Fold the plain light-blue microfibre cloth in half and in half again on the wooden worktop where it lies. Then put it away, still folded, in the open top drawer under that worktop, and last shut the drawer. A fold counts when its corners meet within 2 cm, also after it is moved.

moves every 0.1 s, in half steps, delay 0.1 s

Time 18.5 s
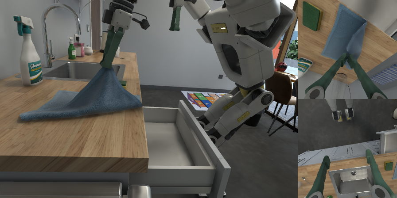C520 R538495545500600500508500400124e548415617 L468529397475597494540505409002e557454424

L549500513496532498500
L557500514495536497500
L557500516495536497500
L554502517495536496500
L548506521495538496500
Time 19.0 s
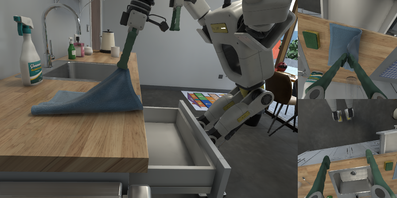C520 R538495545500600500508500400124e548415617 L482530401475597497510499401002e572451409

L541508526495538497500
L534508530495536497500e525492485
L530510534495536496500
L526514537493536497500
L522520537493536497500
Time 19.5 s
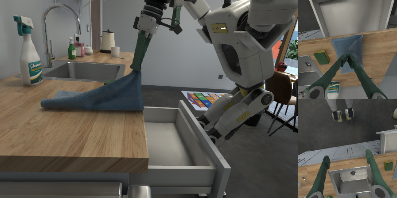C520 R538495545500600500508500400124e548415617 L492532409477597499476494403002e581450403

L514528540495536496500
L507536541495536496500
L502540541495534497500
L500536538496530500500
L500522522498518499500
